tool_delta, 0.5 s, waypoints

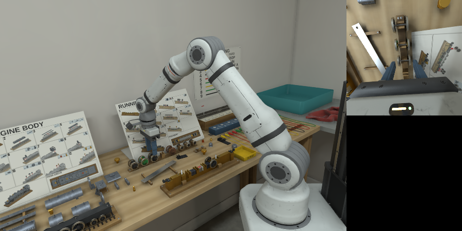R -141 481 924, 0 100 0, -54 0 84, 48. Base. Camera 1403, -3 33 94, 100 9 0

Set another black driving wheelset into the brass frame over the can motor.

R500500533500500499500 B500500500
